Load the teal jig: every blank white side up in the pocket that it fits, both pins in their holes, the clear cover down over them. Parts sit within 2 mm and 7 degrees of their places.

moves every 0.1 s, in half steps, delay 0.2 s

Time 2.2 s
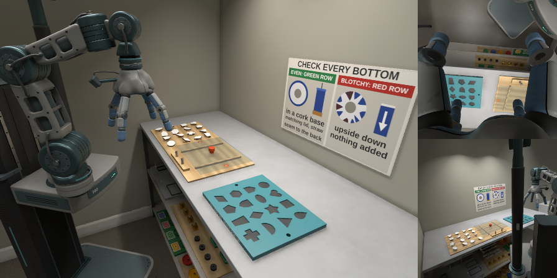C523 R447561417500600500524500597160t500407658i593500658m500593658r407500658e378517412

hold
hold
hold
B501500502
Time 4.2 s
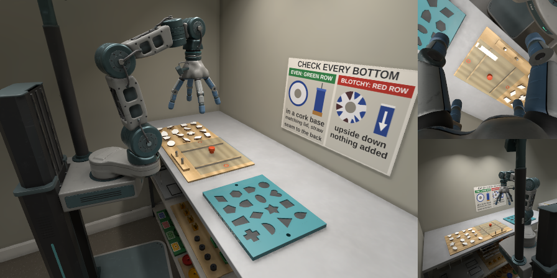C523 R486561482500600500463500593160t500407658i593500658m500593658r407500658e433517438

B511501525
R499498498 B506501514
R500500497
hold
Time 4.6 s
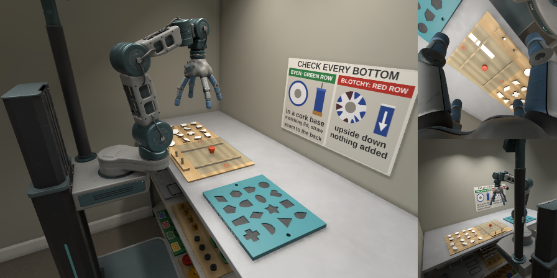C523 R488561492500600500456500590160t500407658i593500658m500593658r407500658e439517444

hold
hold
R500498500 B500500500
R500490500e500490500
R500474500e500472500
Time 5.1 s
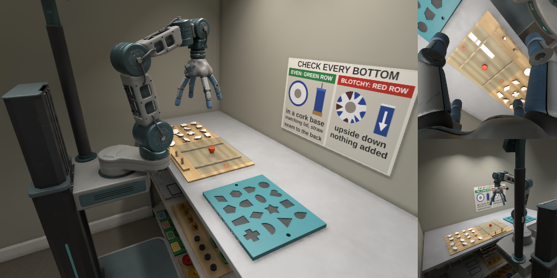C523 R488561492500600500456500590160t500407658i593500658m500593658r407500658e439517444

R500458500e500458500
R500452500e500454500
R500456500e500456500
R500468500e499464498
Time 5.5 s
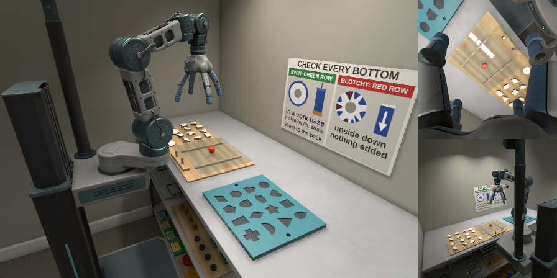C523 R488555492500600500456500590160t500407658i593500658m500593658r407500658e439510444

hold
hold
hold
hold
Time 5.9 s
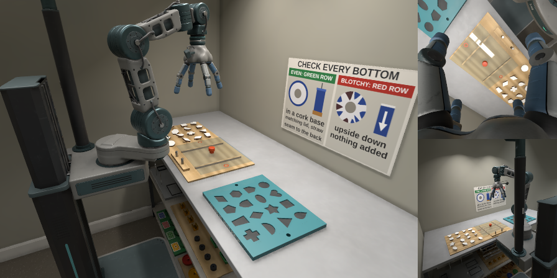C523 R488549492500600500456500590160t500407658i593500658m500593658r407500658e439505443

hold
Ri502500499r498500499
Ri510500495r490500495
Ri519500490r481500490
Ri519500490r481500490
